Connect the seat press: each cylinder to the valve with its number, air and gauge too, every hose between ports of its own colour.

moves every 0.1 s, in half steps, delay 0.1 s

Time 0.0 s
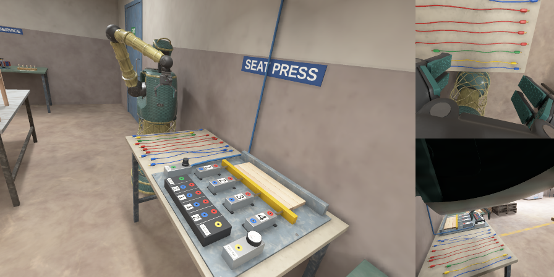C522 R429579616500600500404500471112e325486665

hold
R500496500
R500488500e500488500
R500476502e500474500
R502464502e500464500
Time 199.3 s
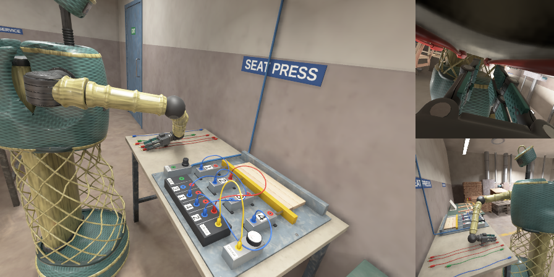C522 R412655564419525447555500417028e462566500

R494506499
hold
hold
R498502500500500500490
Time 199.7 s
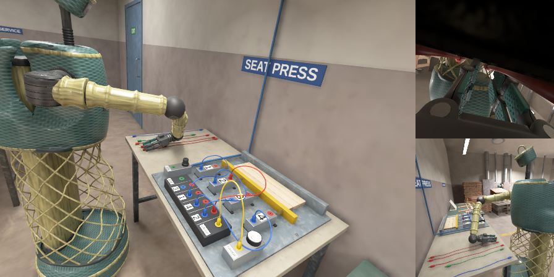C522 R411656564419525447555500417028e461567500

R498502500500500498490
R498502500500500498476
hold
R500502498
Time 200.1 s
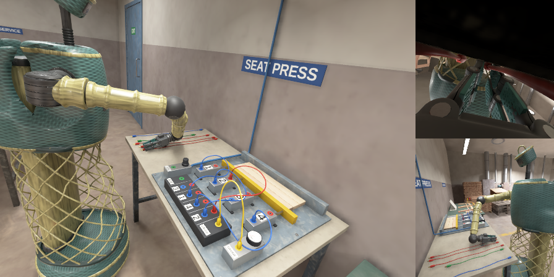C522 R411656564419525447555500417015e461567500

hold
R500490498
R502470498501500496500
R504446501503502494500e509452481
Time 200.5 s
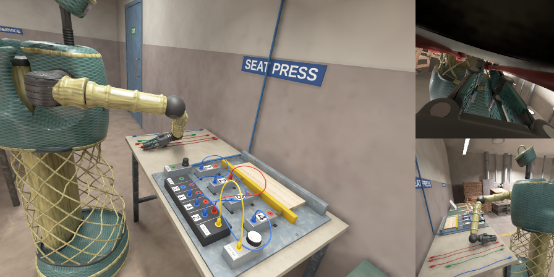C522 R411654563419526447555500417014e462566500

R504432501505504493500e512444473
R504434499505504493500e510440473
R503446496505502495500e507452477
R502464498503502496500
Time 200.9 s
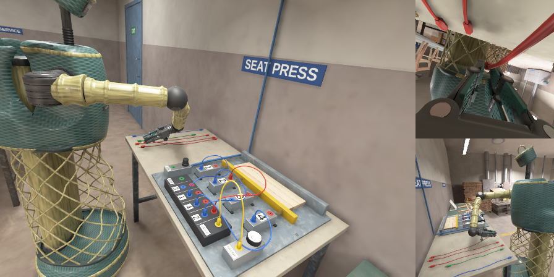C522 R411640563420532449554500416014e464554495

R498488500
hold
R502500500
hold
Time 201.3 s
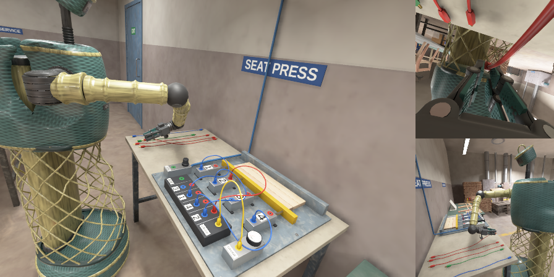C522 R412637563420533450553500415014e464549493

hold
R503472496505504493500
R507440493510510485500
R512416488511514479500e505406438
R519408483511516477500e499396425
